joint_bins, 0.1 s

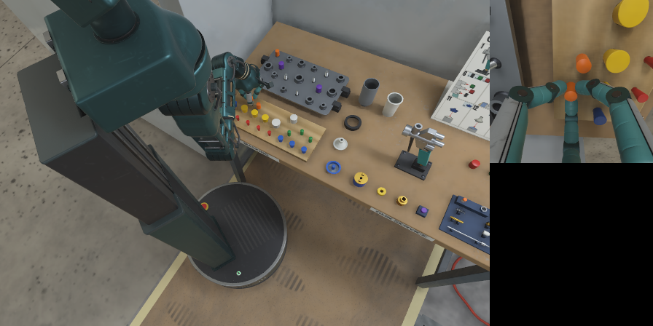R joints -57 3 110 -32 -88 -131, 318 260 22, 0 0 -100, -100 -2 0, 15, tips 0 -16 152, 13 7 153, -14 8 153. Torso joints 680. Base. Camera 44 -425 981, 11 43 -90, 86 -49 -13

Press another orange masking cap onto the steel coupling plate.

128 129 130 128 125 126 0 128 128 128 128 128 128 128 128 128 128 128 128 128
